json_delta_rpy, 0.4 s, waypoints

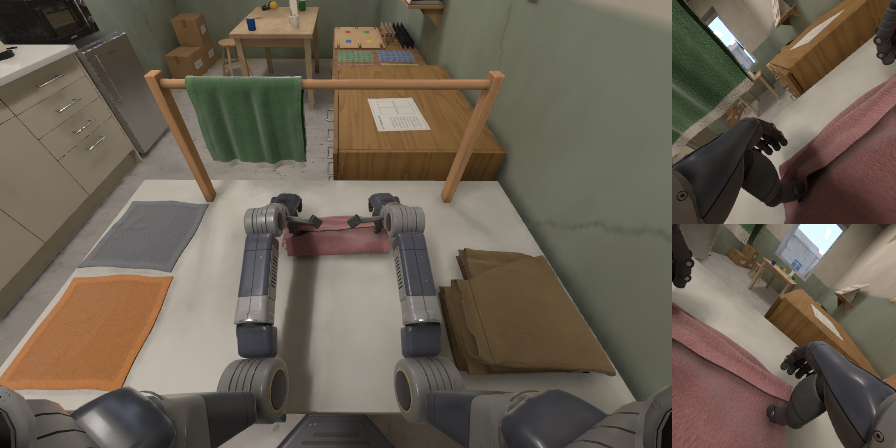R 651 -115 839, 27 2 -96, 96 8 27, 56, tips 15 11 124, 20 82 125, 4 82 125, -12 82 122, -27 85 109. L 650 120 839, 28 -3 -96, -96 8 -28, 57, tips 15 -10 124, 21 -82 125, 4 -82 125, -13 -82 122, -28 -84 109. Base. Head 0 48. Camera 113 0 1419, 67 0 -74, 0 -100 0

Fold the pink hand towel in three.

{"right": {"position": {"x": -1.9, "y": 2.0, "z": 0.1}, "rotation": {"roll": 0.0, "pitch": 0.2, "yaw": 0.0}, "grip": 0.57, "thumb": {"thumb_x": 0.1, "thumb_y": 0.4, "thumb_z": 0.0}, "index": {"index_x": 0.8, "index_y": 0.8, "index_z": -0.1}, "middle": {"middle_x": -0.8, "middle_y": 0.2, "middle_z": -0.7}, "ring": {"ring_x": 0.0, "ring_y": 0.2, "ring_z": 0.0}, "little": {"little_x": -0.1, "little_y": -0.4, "little_z": 0.6}}, "left": {"position": {"x": -9.8, "y": -5.5, "z": 5.1}, "rotation": {"roll": 0.2, "pitch": 0.2, "yaw": 0.0}, "grip": 0.61, "thumb": {"thumb_x": 0.2, "thumb_y": 0.5, "thumb_z": 0.0}, "index": {"index_x": -0.2, "index_y": -0.1, "index_z": 0.0}, "middle": {"middle_x": 0.0, "middle_y": -0.2, "middle_z": 0.2}, "ring": {"ring_x": -0.1, "ring_y": -0.1, "ring_z": 0.0}, "little": {"little_x": 0.3, "little_y": -0.2, "little_z": -0.2}}, "base": {"forward": -0.1, "left": 0.1, "turn_left": 0.0}, "head": {"pan": 0.1, "tilt": 0.0}}
